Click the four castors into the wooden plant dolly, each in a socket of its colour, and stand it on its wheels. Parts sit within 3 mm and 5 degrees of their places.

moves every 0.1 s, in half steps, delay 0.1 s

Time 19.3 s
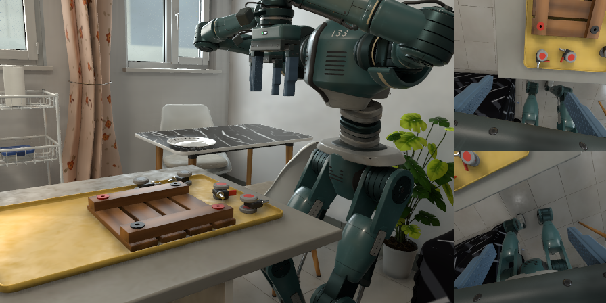C513 R525520538499600501455499589110e482479596 L521515456500600500455500589110e586486426

hold
B501499503
B502496513
B504493525
B507490538
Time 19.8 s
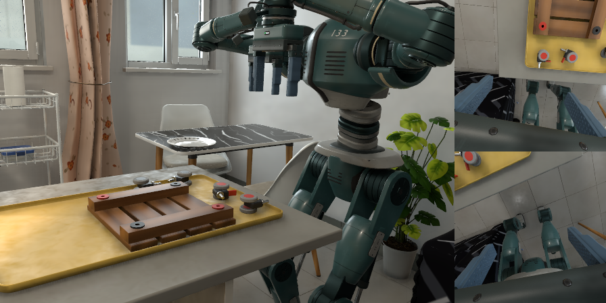C513 R525520536499600501452499587110e479479593 L523515454500600500452500588110e589486427

B509487548
B511484557
B512482565
B514480571
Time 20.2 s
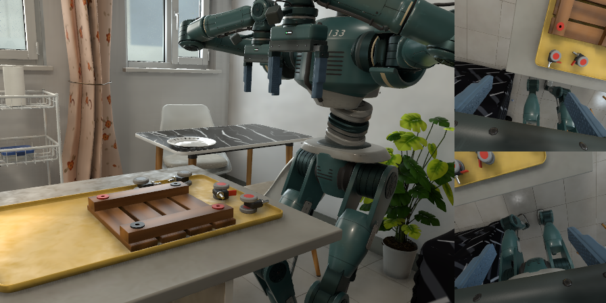C513 R522520530499600501440499580110e470479582 L533515448500600500440500580110e600486430

B514480574
B515479576
B514480574
B514481571
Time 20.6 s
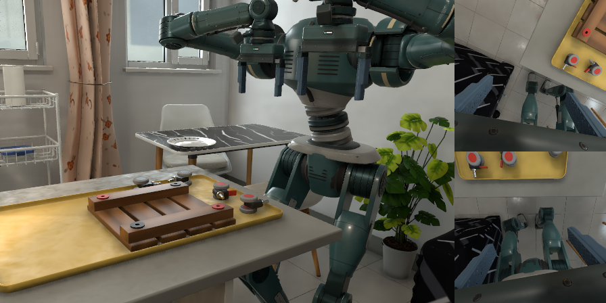C513 R520520519499600500423499564110e458479558 L549515442500600500423500564110e618486439

B513482566
B511484559
B509486550
B507489539
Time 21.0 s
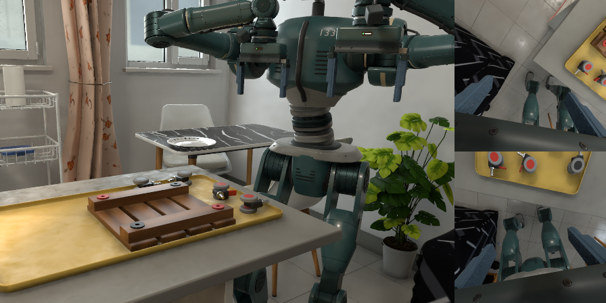C513 R521520509499600500412499548110e452479534 L564515439500600500412500548110e633486450

B505493527
B503496516
hold
hold
